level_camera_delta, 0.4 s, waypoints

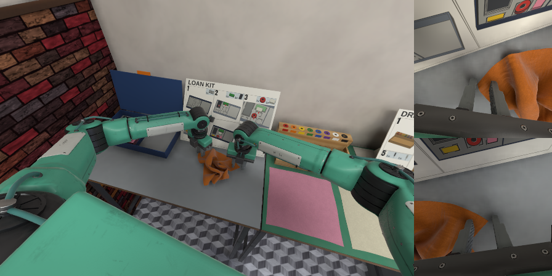R 139 647 441, 0 100 1, 96 1 -30, 31. L -32 647 519, 0 100 -1, 70 -1 -71, 23. Base. Head 24 46. Camera 660, 0 73 69, 100 0 0

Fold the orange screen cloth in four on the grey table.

R501503499500500499469 L499502500500500501477 B500500500
